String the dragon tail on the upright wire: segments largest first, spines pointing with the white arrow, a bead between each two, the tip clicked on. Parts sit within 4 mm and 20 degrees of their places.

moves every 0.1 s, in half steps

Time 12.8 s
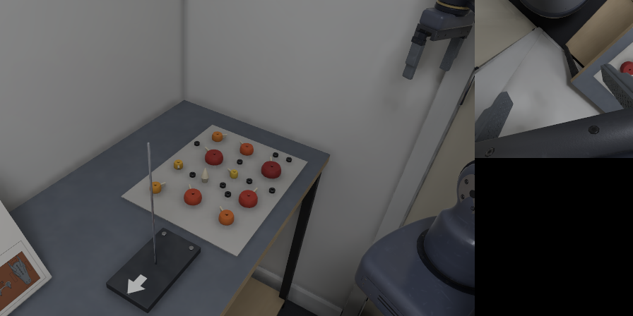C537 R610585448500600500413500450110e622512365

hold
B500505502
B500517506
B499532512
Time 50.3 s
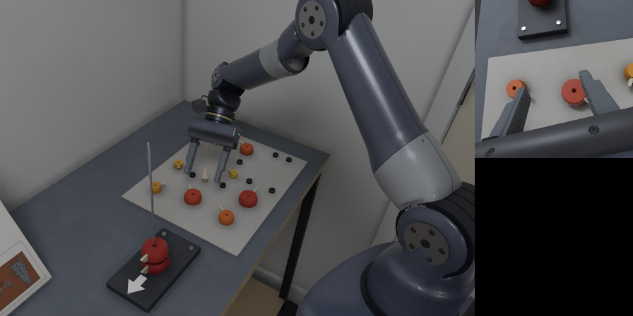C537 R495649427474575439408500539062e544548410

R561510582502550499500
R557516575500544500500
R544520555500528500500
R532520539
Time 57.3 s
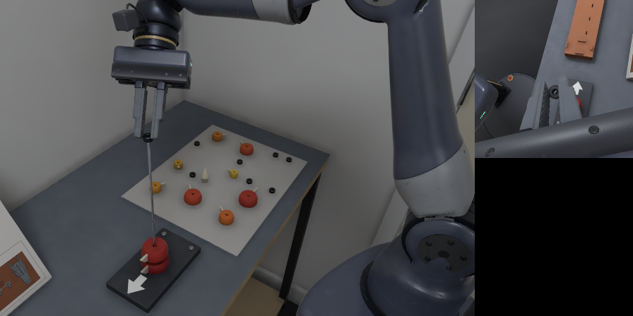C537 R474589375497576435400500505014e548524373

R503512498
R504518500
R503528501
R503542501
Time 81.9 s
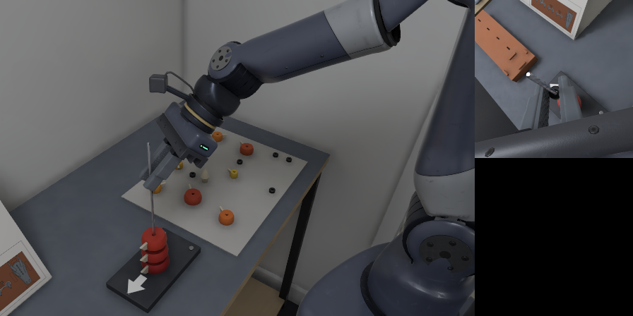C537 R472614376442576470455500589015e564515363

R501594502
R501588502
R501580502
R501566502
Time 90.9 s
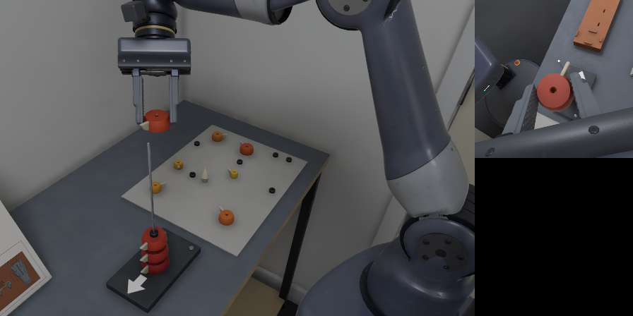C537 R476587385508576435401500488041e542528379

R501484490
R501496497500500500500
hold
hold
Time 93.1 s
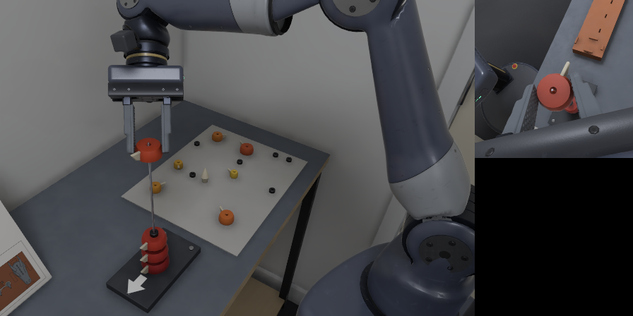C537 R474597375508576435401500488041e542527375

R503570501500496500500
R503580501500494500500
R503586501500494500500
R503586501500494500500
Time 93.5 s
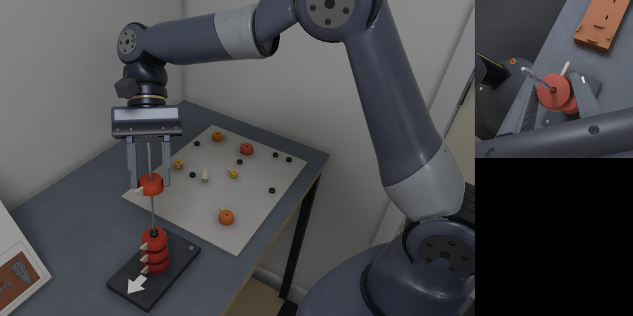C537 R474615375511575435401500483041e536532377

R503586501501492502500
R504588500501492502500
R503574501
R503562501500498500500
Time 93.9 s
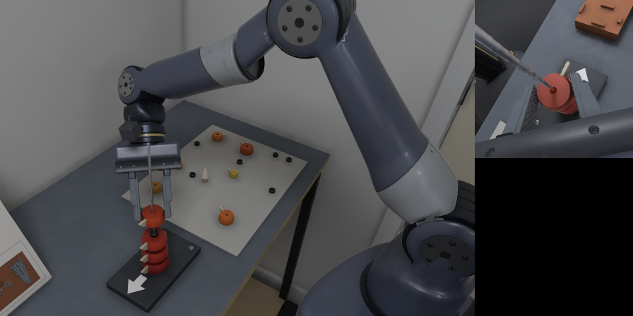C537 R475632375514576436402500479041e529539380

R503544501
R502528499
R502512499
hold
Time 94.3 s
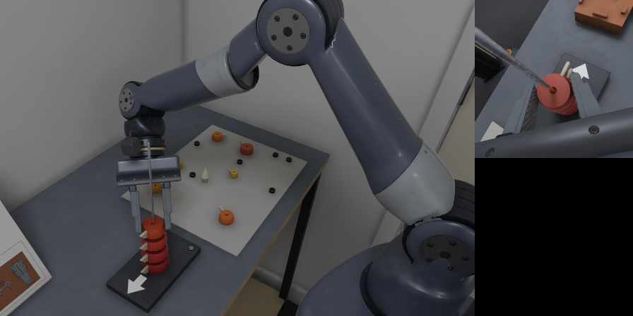C537 R475639375514575436402500479041e526542381

hold
R503498501500500500515
hold
hold
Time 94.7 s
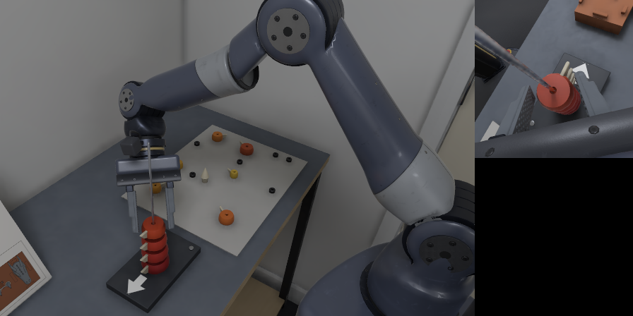C537 R475639375514575436402500479051e526542382

hold
R501496509
R495490527
R502488548500502500500
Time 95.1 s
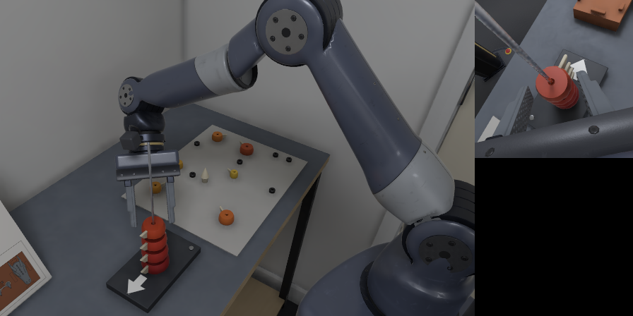C537 R474638379514575436402500479056e526543383

R516490570500506500500
R536494579500514500500
R554504575501522502500
R570510569501526502500
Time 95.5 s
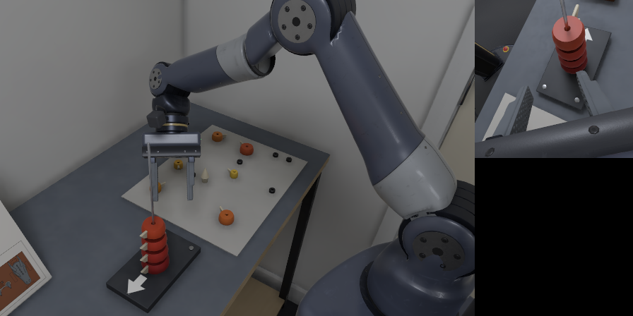C537 R483638396506576435400500491056e532542391

R577512565500526500500
R578514564500528500500
R578516564500528500500
R576516561500528500500
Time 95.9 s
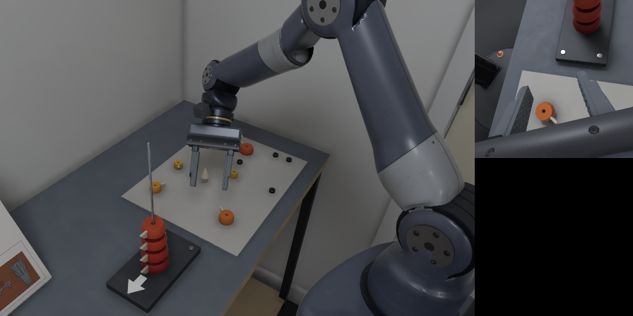C537 R500641410491575435401500513056e543539399

R576516561502528499500
R577516562502526499500
R579518561500526500500
R576518561500528500500
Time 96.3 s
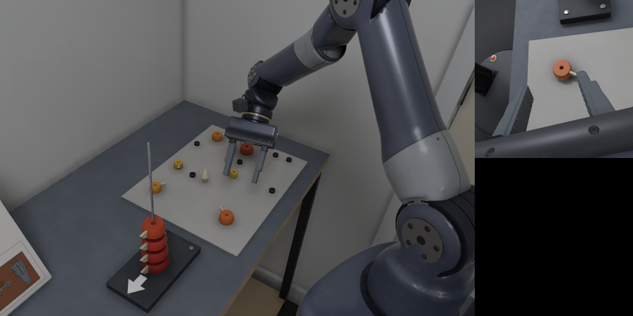C537 R517645423478575438406500534056e555539407

R576520561500528500500
R575524562502524499500
R570526558502520499500
R558526546500514500500
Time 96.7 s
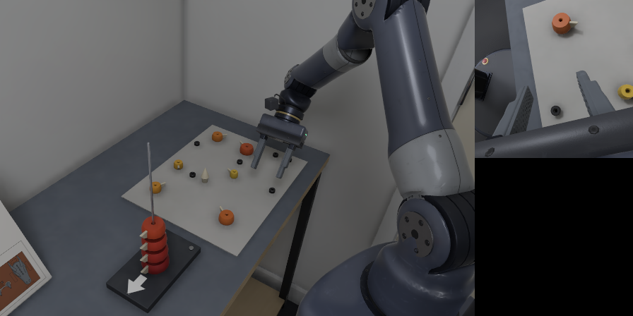C537 R533651437467575443413500550056e566542416

R542522533
R526516519
hold
hold
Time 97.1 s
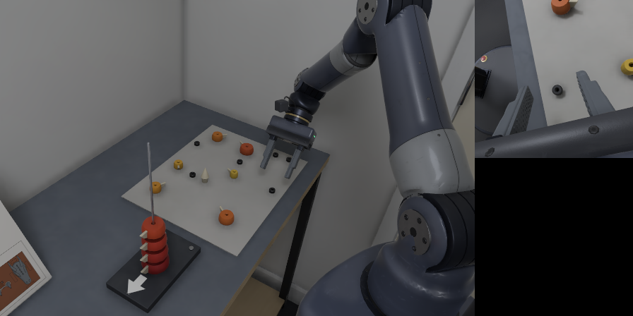C537 R537654440466575443414500551056e570545420

hold
R502500499
hold
R499500498
hold
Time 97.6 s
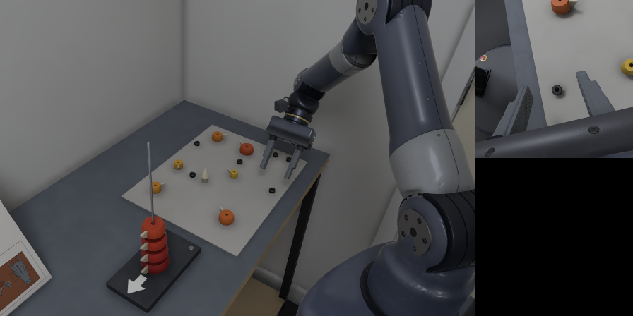C537 R537654440466575443414500551056e570545420

hold
hold
R500508488500500500476
R499520479
R498536482
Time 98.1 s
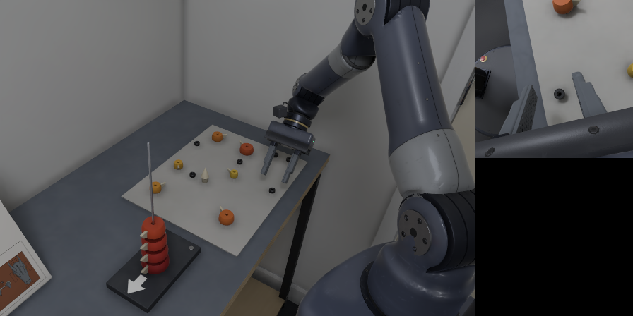C537 R537656438467575443414500551046e569545420

R500546493
R501542497
R502530499
R502516499
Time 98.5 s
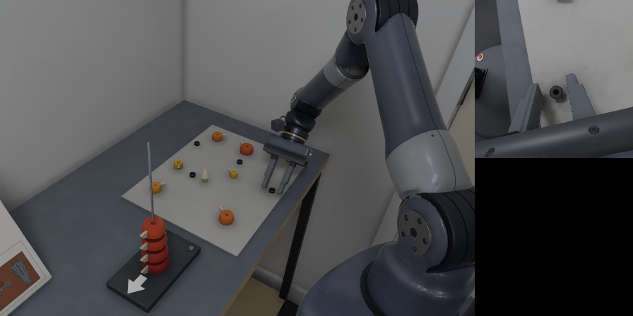C537 R537666437467575443414500551032e568551424

R500504500
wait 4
R501498497
hold
hold
hold
R502498499500500500468
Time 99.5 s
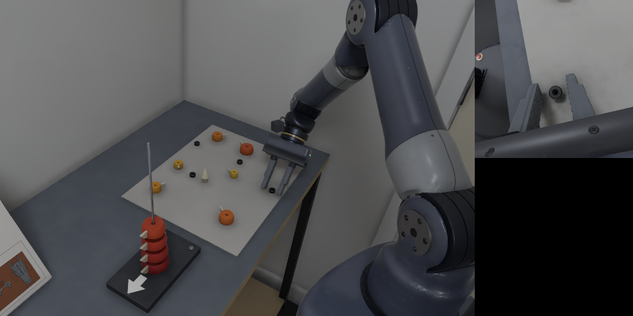C537 R537666437467575443414500551032e568551424

hold
hold
hold
hold
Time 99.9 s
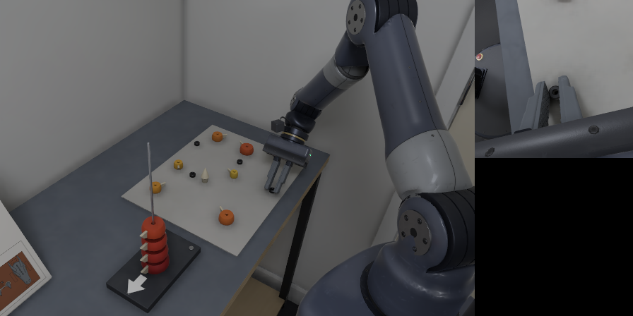C537 R537666437467575443414500551015e568551424

hold
R499488498
R499470498
R498448497
R495426492
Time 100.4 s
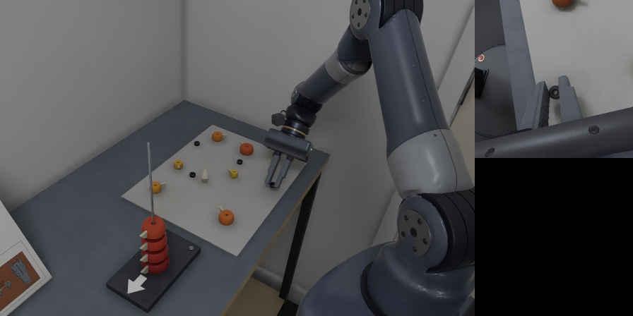C537 R536659437466575443414500551015e568547421

R485414481500502500500
R472412468
R460420459500504500500
R450424451500506500500
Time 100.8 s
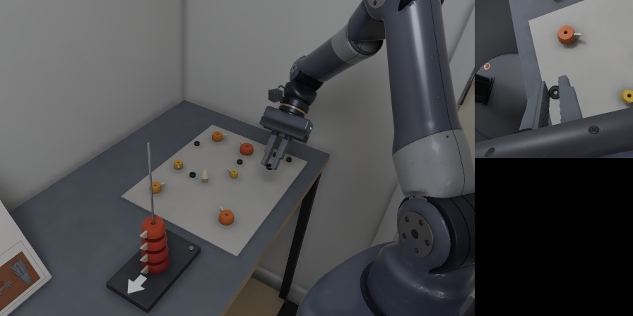C537 R530641431466576445415500552015e568534408

R447430446498508501500
R445434443498508501500
R445438443500506500500
R441440440500506500500
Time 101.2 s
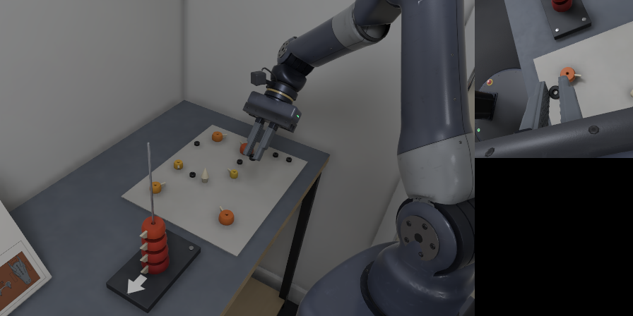C537 R520628421463576446418500557015e566525393

R441442440498506501500
R441442440498508501500
R442440442500508500500
R441440440500506500500
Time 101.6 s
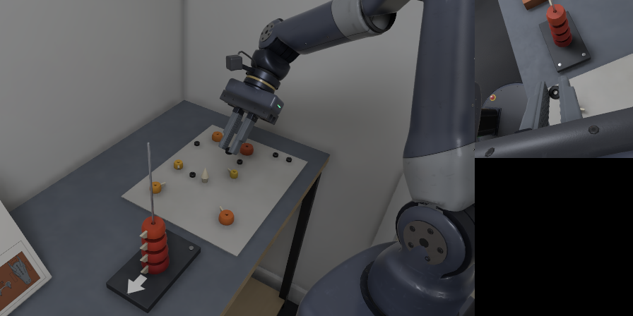C537 R504614406460576449421500561015e567519380

R441442440499506503500
R443442444499506503500
R443442444500508500500
R442440442500508500500
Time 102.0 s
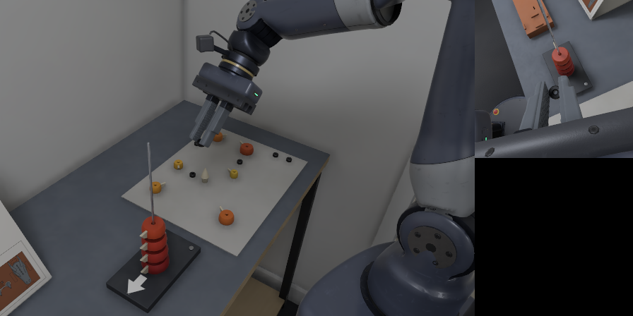C537 R491601393458576451424500565015e568515370

R445442443498506501500
R448446448499504503500
R455454455
R467466466
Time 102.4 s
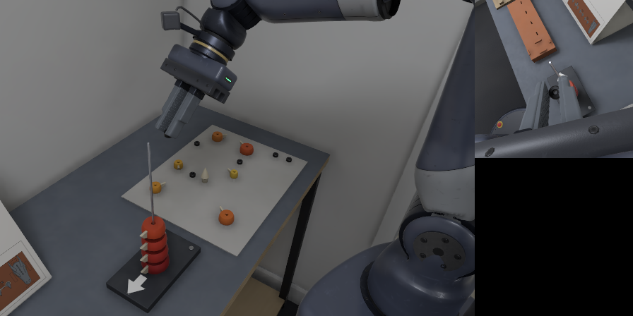C537 R480590383456576452426500568015e569514364

R481480481
R493490493
hold
hold
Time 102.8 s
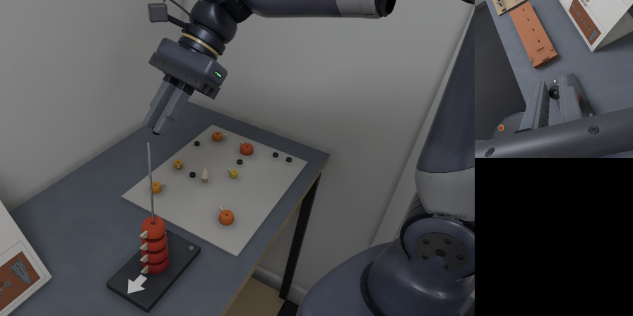C537 R476587379455575452426500568015e569514363

R503500501
hold
hold
R504500502
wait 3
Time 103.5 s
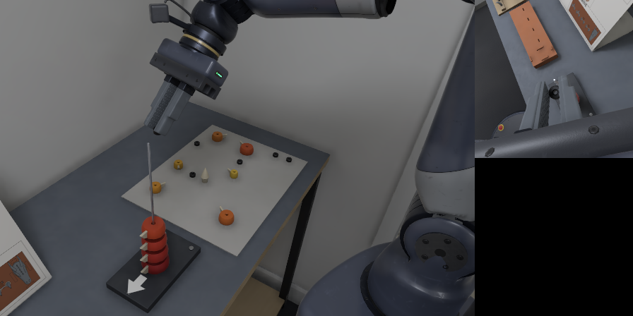C537 R476587379455575452426500568015e569514363

R496500493
R489502486
R488504484
R489504486500502500500
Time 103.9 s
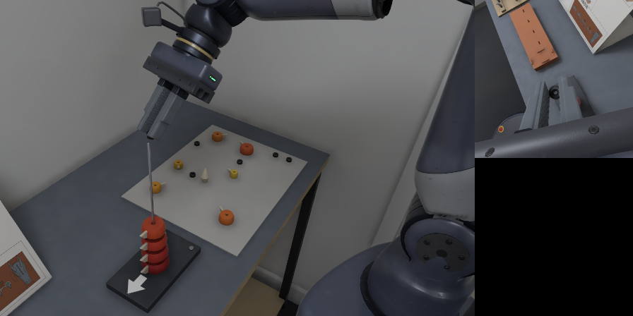C537 R474588377455575452426500568015e568514363

R494504490
R498506497
R500508500
R503512501
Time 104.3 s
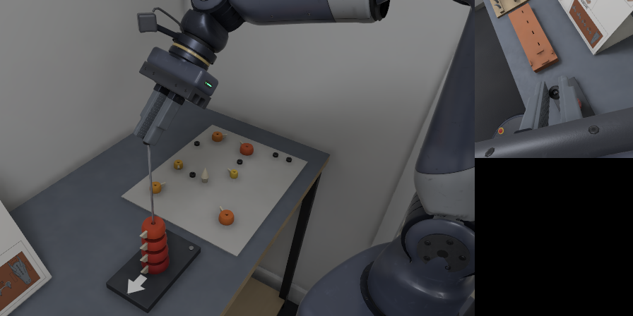C537 R473589376455576452427500568015e567515363

R503520501
R503532501
R502548499
R503564501
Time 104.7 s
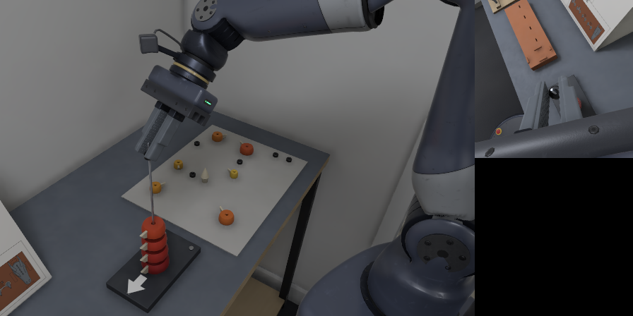C537 R473598376455576452427500568015e565515364

R503578501
R501590502
R500594500
R502594499
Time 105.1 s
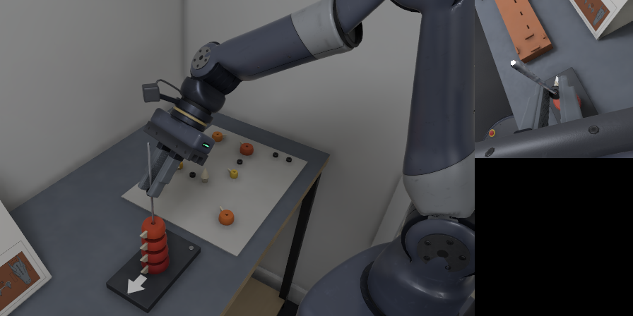C537 R473619376455575452427500568015e556519369

R503584501
R503570501
R503550501500500500500
R503534501
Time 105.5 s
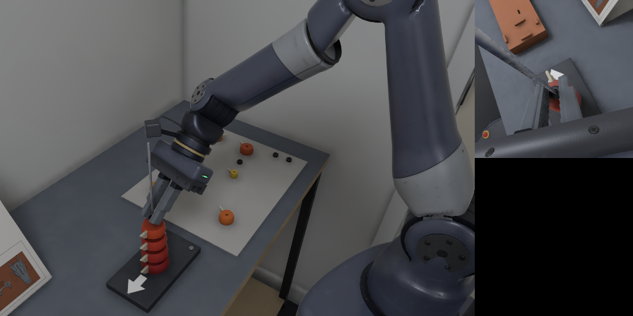C537 R473633376455576452427500568015e548524374

R503516501
hold
hold
hold
R502500499500500500539
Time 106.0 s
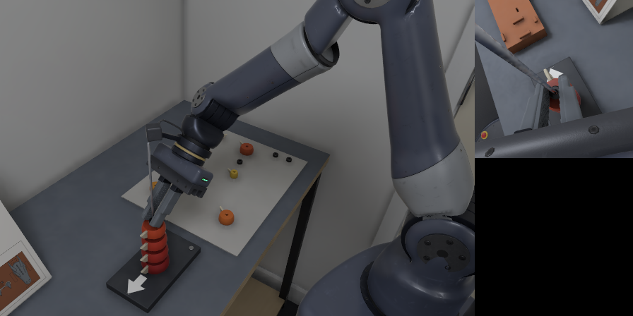C537 R473634376455575452427500568015e546525375

hold
hold
hold
hold
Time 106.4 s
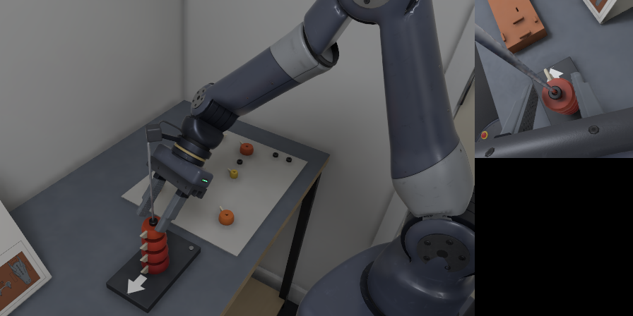C537 R473634376455575452427500568048e546525375

hold
hold
hold
R508494509
R522490524
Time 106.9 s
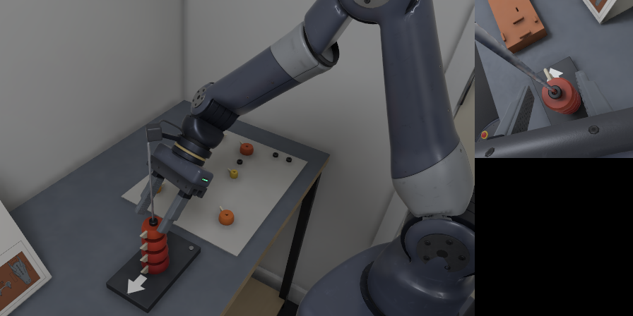C537 R473634376455575452427500568054e547525375

R537488543
R549492566
R552498583500504500500
R552506593500512500500
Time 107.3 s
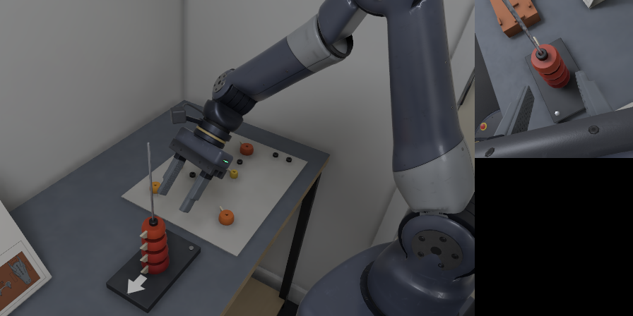C537 R483632390454575453428500569054e552524381

R547514596500524500500
R543518598500536500500
R543520601502544499500
R541520599502546499500
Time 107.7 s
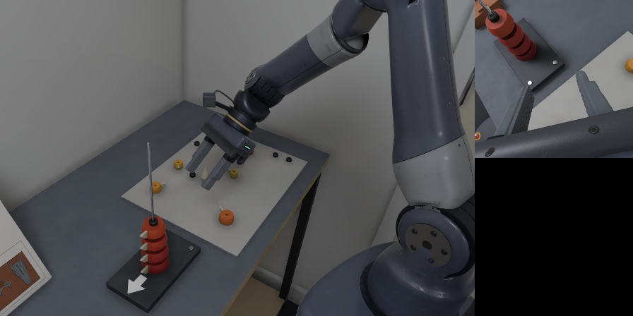C537 R493636411444575465447500585054e558525389

R541520602500548500500
R542520604500548500500
R543520601502546499500
R543520601502548499500
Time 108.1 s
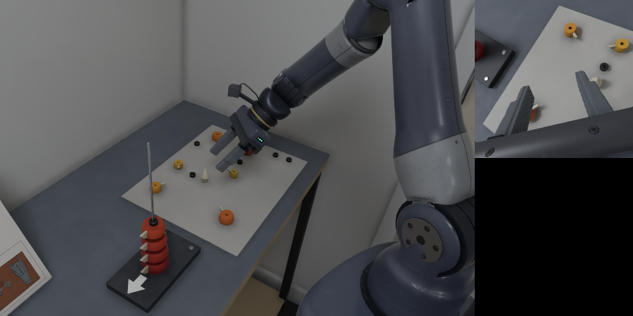C537 R501640431436575484475500597054e563528397

R543520601500548500500
R543520601500548500500
R541522602502546499500
R541522602502546499500
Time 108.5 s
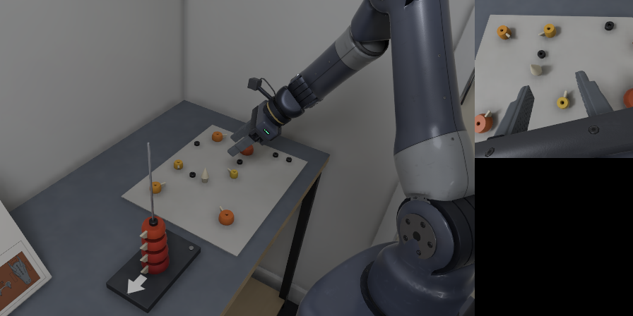C537 R512645456435575510515500599054e567531404

R541524599500544500500
R542528592500536500500
R534528576502524499500
R523524554
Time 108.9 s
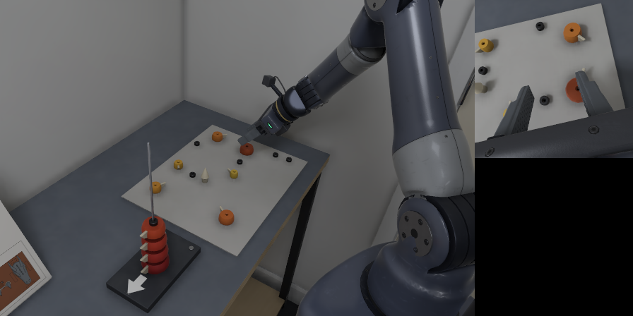C537 R521651475440576526540501592054e569538413

R514518534
hold
hold
hold
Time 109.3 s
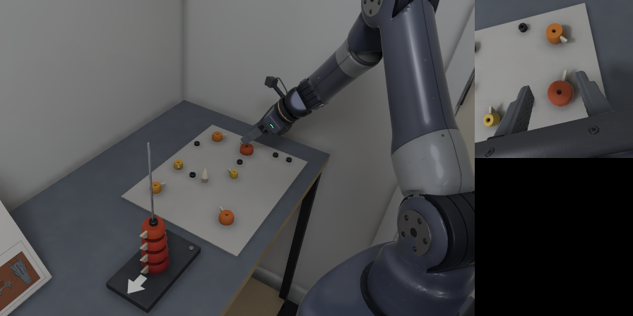C537 R523654480440576527541500591054e570541416

hold
hold
R499498498
hold
R499498498
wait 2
R500512500
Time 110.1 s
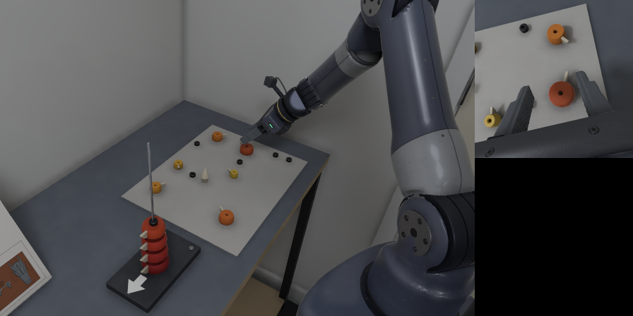C537 R522654480440576527541500591054e570540415

R498526501
R498538504
R498542504
R498536501
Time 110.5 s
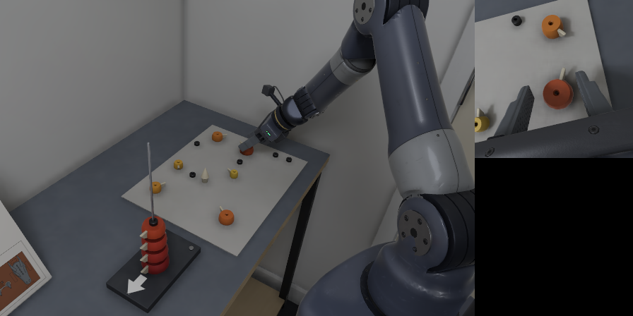C537 R522662480440576527541500591054e568546420

R499524498
R502512499
R502504499
hold
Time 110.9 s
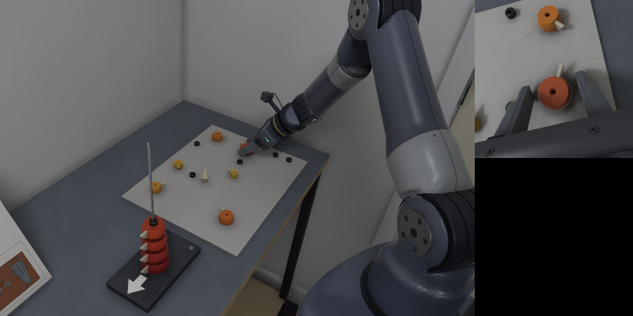C537 R522665481440576527541500591054e567548422

hold
R502498499500500500460
R502498499500500500460
R502498499501500502460
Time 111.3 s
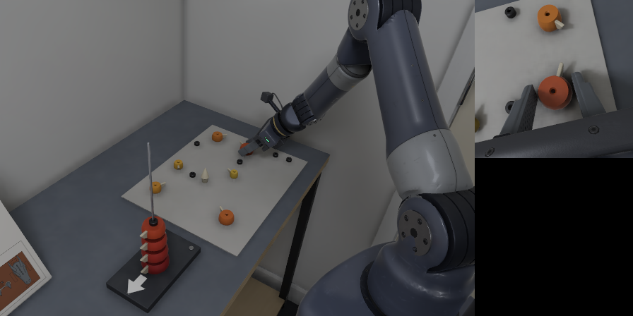C537 R522665480440576527541500591040e567548422

R500498500501500502460
R502498499500502500490
R501498497500500500490
R499494498500500500490
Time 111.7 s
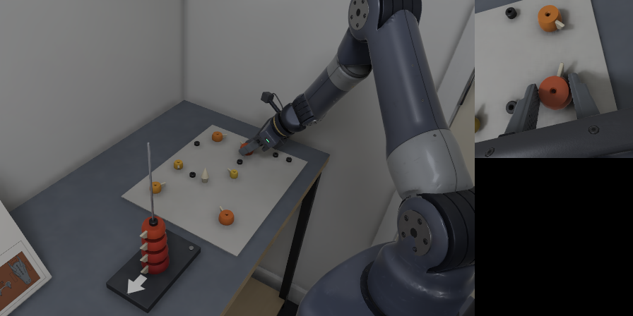C537 R522665480440575527541500591037e568548422

R500478500
R501456497
R498430489500498500500
R492414479500492500500
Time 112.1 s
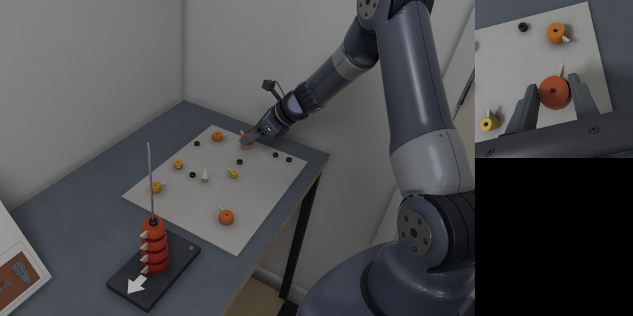C537 R521654479440575527540500592037e569542417

R482412460500478500500
R473416442500464500500
R467428426499452498500
R462432418499444498500
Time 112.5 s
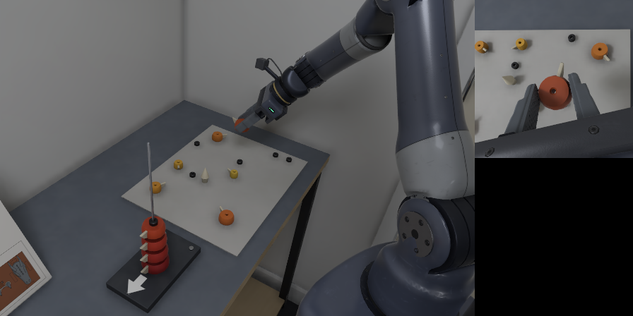C537 R514637466435576509512499599037e570532406

R460440414498442501500
R459444412498442501500
R461448411498444501500
R459448410498442501500
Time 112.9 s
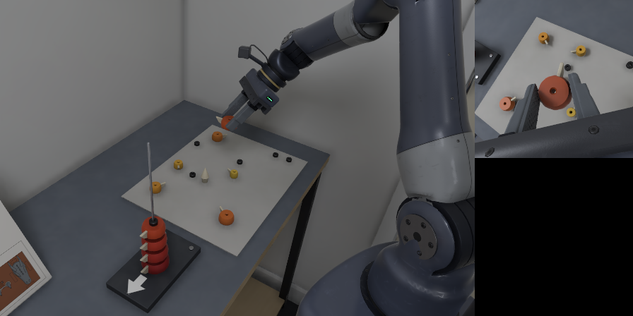C537 R505624447438576481470500595037e568527398

R459446410498440501500
R459448412498442501500
R459448412498444501500
R461448411498444501500
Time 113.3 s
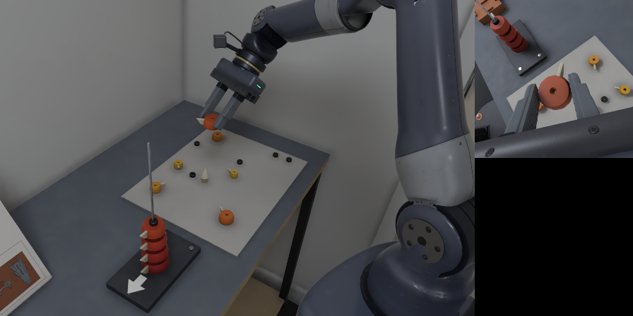C537 R495613428452576456433500574037e562525392

R462448413500442500500
R462448413500442500500
R462448413498444501500
R462448413498444501500
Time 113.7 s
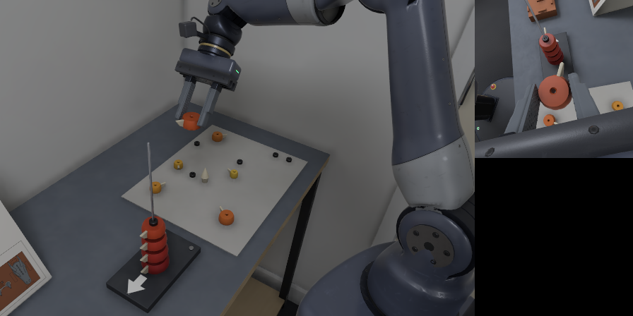C537 R486602409475576440408500539037e555525387

R464448416498444501500
R462448418498446501500
R464452421498458501500
R467454426498470501500
